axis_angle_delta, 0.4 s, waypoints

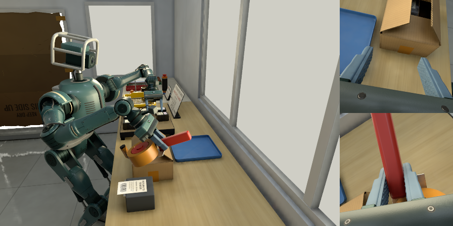R 679 -313 262, 68 17 -71, 19 -98 -6, 22. L 432 127 216, 38 -66 -64, -87 -49 -1, 70. Base. Camera 977 -1023 690, -34 87 -36, 93 36 -1

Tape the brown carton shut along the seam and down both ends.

right position: 0.9 -5.8 3.5; rotation: -0.04 -1.00 0.01 16.8; gripper: 0.0
left position: 2.6 -10.2 -1.2; rotation: -0.07 -0.06 -1.00 11.3; gripper: 7.8
base: 0.0 0.0 0.0
